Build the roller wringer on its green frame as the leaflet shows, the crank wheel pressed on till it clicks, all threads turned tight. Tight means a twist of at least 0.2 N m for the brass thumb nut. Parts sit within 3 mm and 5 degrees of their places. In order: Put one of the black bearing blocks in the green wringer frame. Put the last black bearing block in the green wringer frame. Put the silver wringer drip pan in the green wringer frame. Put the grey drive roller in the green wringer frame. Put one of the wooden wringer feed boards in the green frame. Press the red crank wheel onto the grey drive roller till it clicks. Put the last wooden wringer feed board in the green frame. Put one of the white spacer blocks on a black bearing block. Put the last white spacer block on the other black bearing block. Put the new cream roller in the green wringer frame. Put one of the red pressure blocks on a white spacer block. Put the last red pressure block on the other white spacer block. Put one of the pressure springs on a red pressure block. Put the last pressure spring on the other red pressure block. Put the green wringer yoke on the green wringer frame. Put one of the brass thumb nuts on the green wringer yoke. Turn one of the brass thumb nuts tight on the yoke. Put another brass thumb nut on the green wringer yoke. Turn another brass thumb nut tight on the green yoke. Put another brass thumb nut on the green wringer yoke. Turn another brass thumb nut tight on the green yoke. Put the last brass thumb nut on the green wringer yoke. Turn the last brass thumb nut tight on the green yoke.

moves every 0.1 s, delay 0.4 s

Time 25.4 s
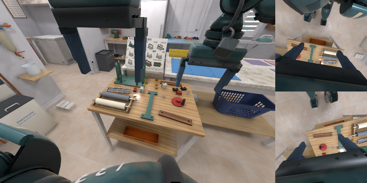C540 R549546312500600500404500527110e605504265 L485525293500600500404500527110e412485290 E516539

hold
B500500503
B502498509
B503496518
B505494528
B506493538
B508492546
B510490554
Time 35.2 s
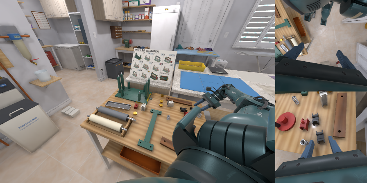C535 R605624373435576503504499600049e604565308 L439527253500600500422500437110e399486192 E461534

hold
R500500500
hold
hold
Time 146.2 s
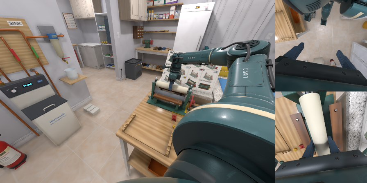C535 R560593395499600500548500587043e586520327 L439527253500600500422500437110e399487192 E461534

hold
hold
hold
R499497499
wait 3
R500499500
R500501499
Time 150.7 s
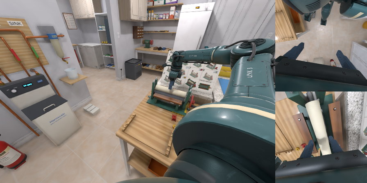C535 R561585393499600501556500583053e590517323 L439527253500600500422500437110e399487192 E461534

R500515467499532500500
R500515466499533500500e499476483
R500514467500533500500
R500514466500533500500
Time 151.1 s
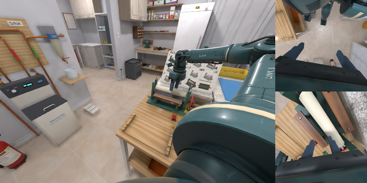C535 R561588379499600501587500549037e596513314 L439527253500600499422500437110e399487192 E461534

R500515468500531500500
R500519471499528501500
R500523476499524501500
R500524485499515500500
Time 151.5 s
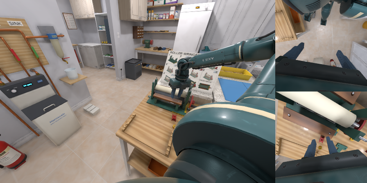C535 R561594365500600501600500503035e595504307 L439527253500600500422500437110e399487192 E461534

R500520493500506500500
R499512498500501500500
R500504500
hold
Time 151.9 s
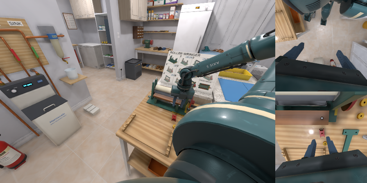C535 R561603354499600500594501465035e593500307 L439527253500600500422500437110e399487192 E461534

hold
hold
R500510500
R500520500
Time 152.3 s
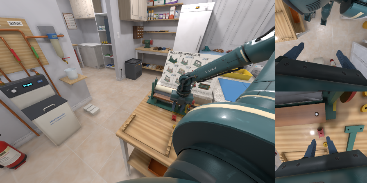C535 R561607353500600500593500463035e592501308 L439527253500600500422500437110e399487192 E461534

R500527500500501500500
R499527501
R500523501
R500517500
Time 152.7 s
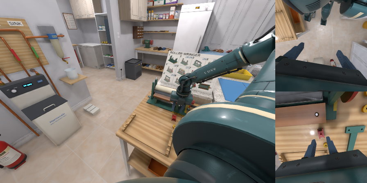C535 R561611353500600500593500463035e592503311 L439527253500600500422500437110e399487192 E461534

R500509500
R500503500
hold
R500500500500500500465
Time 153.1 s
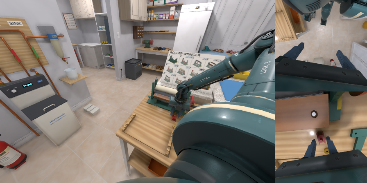C535 R561621353500600500593500462035e592510316 L439527253500600500422500437110e399487192 E461534

R500500500
hold
hold
hold
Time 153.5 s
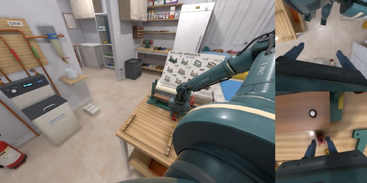C535 R561622354500600500593500463033e592510316 L439527253500600500422500437110e399487192 E461534

hold
hold
hold
R500487500
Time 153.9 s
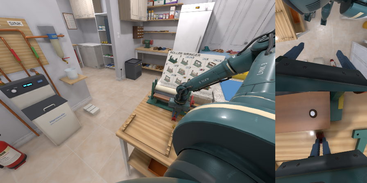C535 R561622354500600500593500463009e592510316 L439527253500600500422500437110e399487192 E461534

R500472500
R499459502
R498452506
R493451515500501500500
R489456524499502500500
R484464534499502500500
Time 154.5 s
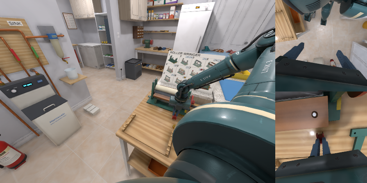C535 R561614354499600500593501462009e592504311 L439527253500600500422500437110e399487192 E461534

R482470539500502500500
R480473542500503500500
R480473543501503500500
R480474543501503500500
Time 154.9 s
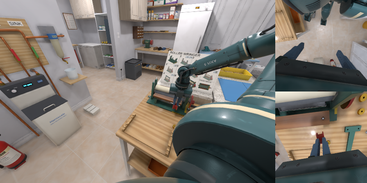C535 R557594361499600500592501461009e591500309 L439527253500600500422500437110e399487192 E461534

R480473543501503500500
R480473543500503500500
R480473542500503500500
R480474542501503500500
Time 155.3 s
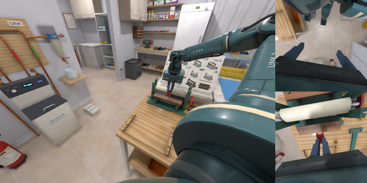C535 R549582379500600500591500458009e583503319 L439527253500600500422500437110e399487192 E461534

R480476542501503501500
R483490536
R487505528501502500500
R494518516
